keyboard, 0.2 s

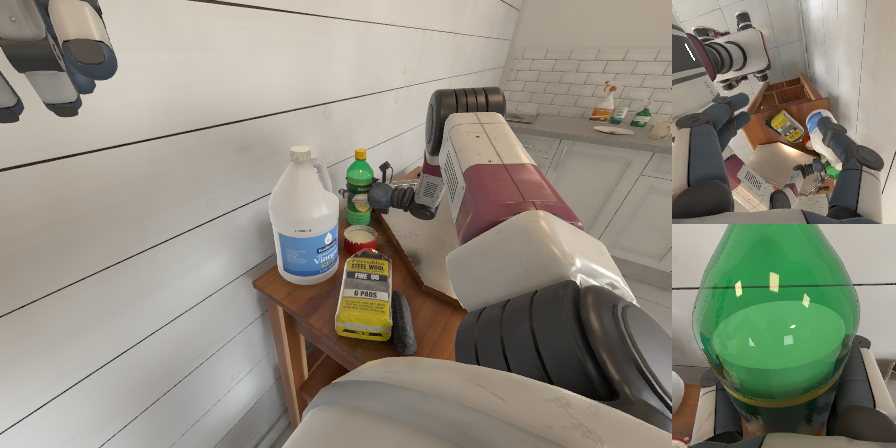R 35 356 750, -86 7 51, 51 -4 86, 25, tips 0 -24 143, 23 20 144, 0 19 144, -23 20 144. L -170 13 194, 1 100 -1, -56 1 83, 78, tips 0 49 145, 23 -47 147, 0 -47 147, -23 -102 129. Camera 464, 0 54 84, 100 0 0

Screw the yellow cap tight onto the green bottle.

R> thumb 0 -9 2 index 0 4 0 middle 0 4 0 ring 0 4 0
